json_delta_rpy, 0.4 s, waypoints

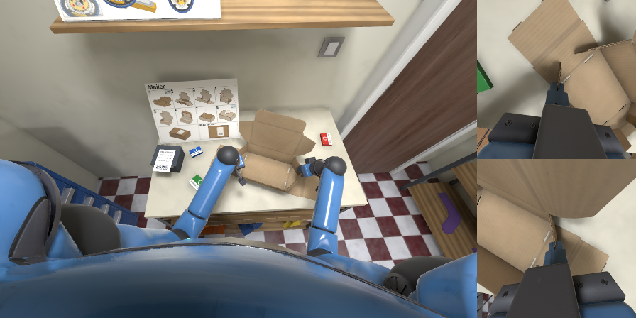R 523 -214 56, 37 25 -89, 45 -89 -6, 2. L 478 88 61, 27 -5 -96, 43 -89 16, 2. Base. Head 8 60. Camera 102 23 825, 49 6 -87, 14 -99 1

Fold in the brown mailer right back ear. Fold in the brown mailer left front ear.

{"right": {"position": {"x": -6.1, "y": 23.3, "z": 0.3}, "rotation": {"roll": -2.5, "pitch": 0.3, "yaw": -22.8}, "grip": 0.00}, "left": {"position": {"x": 5.5, "y": -19.4, "z": 1.1}, "rotation": {"roll": 6.9, "pitch": 0.0, "yaw": -22.3}, "grip": 0.00}, "base": {"forward": 0.1, "left": 0.0, "turn_left": 0.0}, "head": {"pan": -0.1, "tilt": 0.0}}
